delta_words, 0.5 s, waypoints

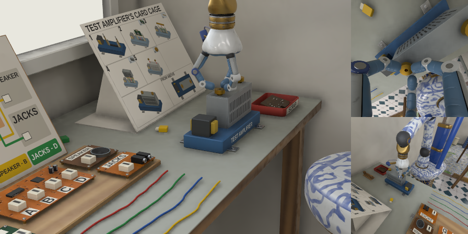R 103 383 1336, 0 100 0, 100 0 -9, 22, tips 0 -25 131, 14 4 131, -12 13 131. Camera 503, -1 32 95, 100 2 0

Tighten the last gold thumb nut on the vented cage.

R up 60 tipaway 6 ccw 17 tipleft 8 open 60t500471516i531521516m469513516
